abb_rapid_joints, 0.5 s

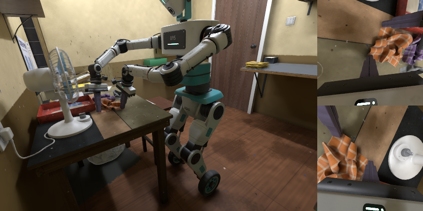R joints 89 36 -115 72 107 -50 -80, 590 -207 767, 16 25 -95, 93 30 23, 0. L joints 64 0 -84 81 57 -69 97, 451 -157 770, 18 -34 -92, 26 -89 38, 0. Torso joints 320. Base. Camera 714 744 1134, -47 -79 -38, -84 53 -6
T_ROB_R: MoveAbsJ [89.5,36.3,-114.9,72.0,106.8,-50.4,-79.7], vmax, fine, tool0;
T_ROB_R: g_MoveTo 0.0;
T_ROB_L: MoveAbsJ [63.9,0.2,-83.8,80.6,56.9,-69.5,96.9], vmax, fine, tool0;
T_ROB_L: g_MoveTo 0.5;
Set_torso [319.9];
Set_base [0.0,0.0,0.0];

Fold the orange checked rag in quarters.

T_ROB_R: MoveAbsJ [89.8,36.6,-115.9,73.8,105.0,-48.8,-75.0], vmax, fine, tool0;
T_ROB_R: g_MoveTo 2.8;
T_ROB_L: MoveAbsJ [63.5,2.8,-83.9,83.2,58.2,-68.9,93.4], vmax, fine, tool0;
T_ROB_L: g_MoveTo 5.3;
Set_base [-0.2,0.0,0.0];
